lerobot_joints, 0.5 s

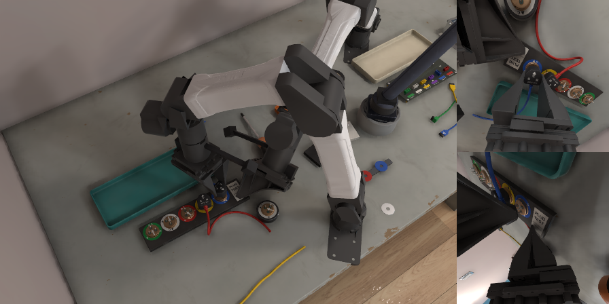R joints 72 52 70 12 92 -88, 302 295 20, 25 68 -70, -24 -65 -72, 0. L joints 5 22 97 69 94 -23, 349 305 46, -14 8 -99, 47 88 0, 29. Camera 231 762 864, 12 -56 -82, -98 -21 0
{"right_j1.pos": 72.3, "right_j2.pos": 51.8, "right_j3.pos": 70.2, "right_j4.pos": 12.1, "right_j5.pos": 91.7, "right_j6.pos": -88.3, "right_grip.pos": 0, "left_j1.pos": 4.6, "left_j2.pos": 22.2, "left_j3.pos": 97.4, "left_j4.pos": 68.7, "left_j5.pos": 93.7, "left_j6.pos": -23.0, "left_grip.pos": 39}

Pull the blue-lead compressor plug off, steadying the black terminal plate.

{"right_j1.pos": 72.3, "right_j2.pos": 51.8, "right_j3.pos": 70.2, "right_j4.pos": 12.0, "right_j5.pos": 91.7, "right_j6.pos": -88.3, "right_grip.pos": 0, "left_j1.pos": 4.8, "left_j2.pos": 21.9, "left_j3.pos": 99.1, "left_j4.pos": 66.6, "left_j5.pos": 94.0, "left_j6.pos": -22.9, "left_grip.pos": 26}
